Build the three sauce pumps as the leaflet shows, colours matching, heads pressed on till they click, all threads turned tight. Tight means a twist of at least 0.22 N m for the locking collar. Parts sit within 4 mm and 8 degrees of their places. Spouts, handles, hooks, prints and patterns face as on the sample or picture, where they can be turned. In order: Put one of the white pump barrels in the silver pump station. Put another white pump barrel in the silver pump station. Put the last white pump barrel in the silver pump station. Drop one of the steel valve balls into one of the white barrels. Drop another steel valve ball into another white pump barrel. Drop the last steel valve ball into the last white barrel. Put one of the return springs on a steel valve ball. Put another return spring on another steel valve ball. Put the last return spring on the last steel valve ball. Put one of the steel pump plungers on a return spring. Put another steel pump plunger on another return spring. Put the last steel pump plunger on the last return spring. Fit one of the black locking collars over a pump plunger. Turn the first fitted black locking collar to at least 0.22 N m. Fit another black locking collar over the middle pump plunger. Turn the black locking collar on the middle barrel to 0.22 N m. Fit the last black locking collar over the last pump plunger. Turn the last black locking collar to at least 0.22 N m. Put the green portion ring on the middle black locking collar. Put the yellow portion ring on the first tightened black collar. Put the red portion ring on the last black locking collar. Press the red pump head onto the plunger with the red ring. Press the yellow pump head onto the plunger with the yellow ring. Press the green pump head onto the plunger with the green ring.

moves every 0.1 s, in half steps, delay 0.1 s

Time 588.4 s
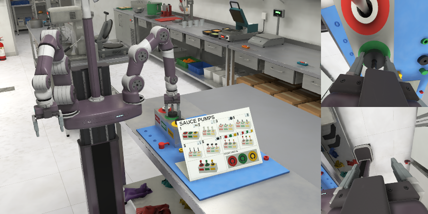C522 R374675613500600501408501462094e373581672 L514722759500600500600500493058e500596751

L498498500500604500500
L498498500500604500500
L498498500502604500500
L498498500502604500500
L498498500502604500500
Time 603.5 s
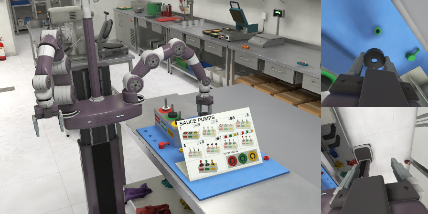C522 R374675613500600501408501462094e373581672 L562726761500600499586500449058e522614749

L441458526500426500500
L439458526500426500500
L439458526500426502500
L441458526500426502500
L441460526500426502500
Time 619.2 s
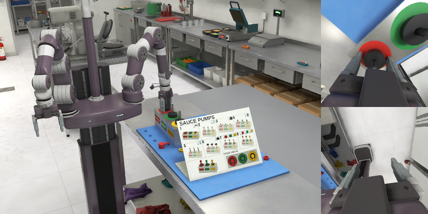C522 R374674613500600501408501462094e373581672 L505723786500600500456500410072e490599768

L500500500500398500500
L498500498500396500500
L498498498500396498500
L500498500500396498500
L500498500500396500500
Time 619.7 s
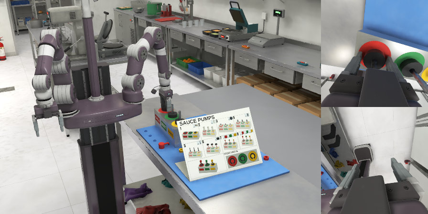C522 R374674613500600501408501462094e373581672 L505722786500600500550500413072e490599768

L498498498498396500500
L498500498498396500500
L498500500500398500500
L500498500500414500500
L500498498500454498500
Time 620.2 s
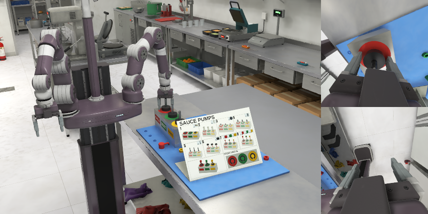C522 R374674613500600501408501462094e373581672 L505723786500600500600500492072e490600768

L500498498500486498500
L498498498500498500500
hold
hold
L500500500500502500478
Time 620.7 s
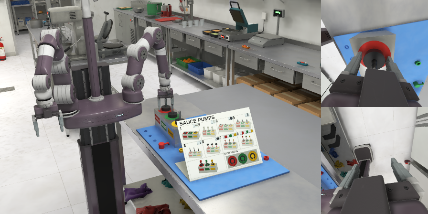C522 R374674613500600501408501462094e373581672 L505722786500600500600500505072e490599768

hold
L498498500500500500500
L500498500
L500498500500514500500
L500498500500552500500
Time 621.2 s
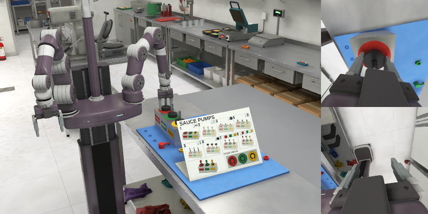C522 R374674613500600501408501462094e373581672 L505723786500600500600500503058e490599768

L500498500502582500500
L500500500502594500500
L500500500500596500500
L500500500500596500500
L500500500502596500500
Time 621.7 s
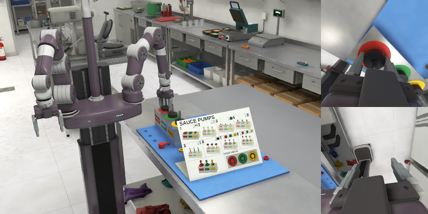C522 R374675613500600501408501462094e373581672 L505723786500600500573500431058e490600768

L500498500502596500500
L500500500502596500500
L500500500502596500500
L500500500502596500500
L500500500502596500500
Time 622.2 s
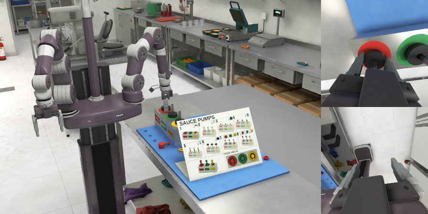C522 R374675613500600501408501462094e373581672 L505723786500600499491499400058e490600768

L500500500502596500500
L500500500502596500500
L500498500502596500500
L500498500502596500500
L500498500502590500500
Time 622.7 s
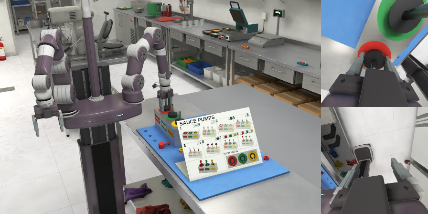C522 R374674613500600501408501462094e373581672 L505723786500600499416499446058e490600768

L500498500502572500500
L500498500502554498500
L500498500502538498500
L500498500502526498500
hold
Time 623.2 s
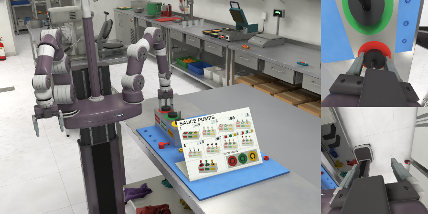C522 R374674613500600501408501462094e373581672 L505723786500600500400500498058e490600768

hold
hold
L500498500500504498516
hold
hold
